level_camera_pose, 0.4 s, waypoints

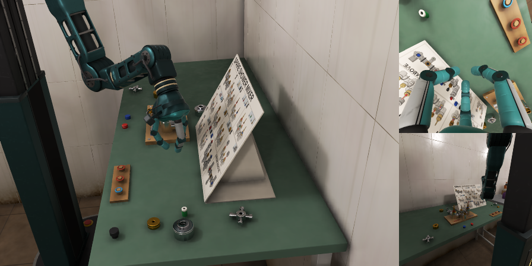R -97 573 934, 0 100 0, -47 0 88, 27, tips 0 -22 152, 19 11 153, -19 11 152. Base. Camera 1544, -2 50 87, 100 5 0
R476643483500600500453500588027t500500500i500500500m500500500 B500500500

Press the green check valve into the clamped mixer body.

R482655445501600500457501590027
